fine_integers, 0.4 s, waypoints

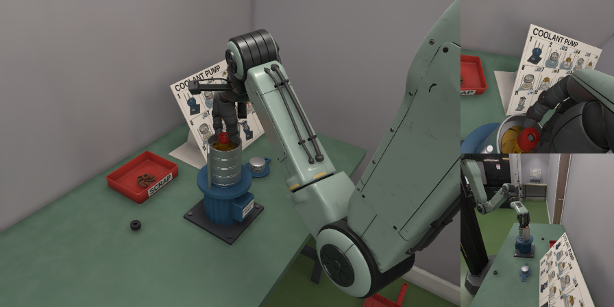R 513 -190 257, 1 0 -100, 75 -66 1, 2, tips 8 46 145, 36 73 151, 6 60 145, -14 51 68. Camera 85 327 678, 51 -63 -58, -77 -63 1
51344,-19008,25708,28587,12961,108,216,804,4555,14549,3587,7335,15086,581,6027,14516,-1370,5083,6804

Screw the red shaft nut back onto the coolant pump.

51816,-18573,25894,28552,13064,81,319,739,4495,14415,4061,7185,14874,339,6311,14384,-1369,5029,6778
